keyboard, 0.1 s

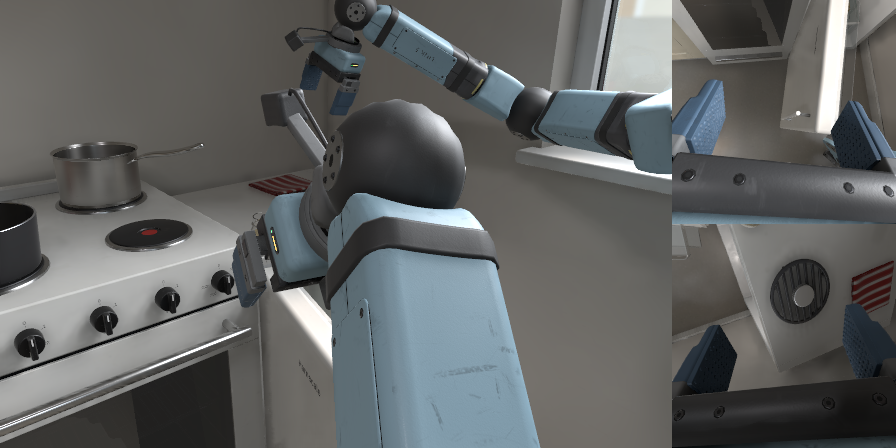R -22 123 1057, -33 92 21, -58 -38 72, 94. L -24 188 398, -32 66 67, 90 1 43, 94. Camera 1285, 0 35 94, 100 -1 0

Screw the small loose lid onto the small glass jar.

R> f13 w19 i1 q2 l1
